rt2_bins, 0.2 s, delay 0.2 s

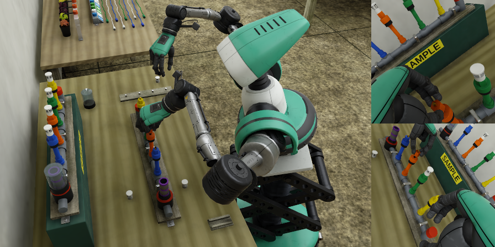R 455 -145 234, -1 5 -100, 49 87 4, 36, tips 15 21 125, 24 72 125, 6 72 125, -10 40 66, -22 39 60. L 478 135 182, 13 -13 -98, -98 -19 -10, 11, tips 15 -33 124, 24 -60 126, 6 -59 125, -10 -43 56, -22 -42 51. Base. Camera 285 1020 1001, 6 -74 -67, -100 -7 -1

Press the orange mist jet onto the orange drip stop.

0 128 128 128 128 128 128 157 128 128 128 128 128 128 128 128 128 128 128 128 128 128 128 128 128 124 128 128 128 254 128 130 129 128 128 128 128 126 129 128 128 128 128 128 128 128 128 128
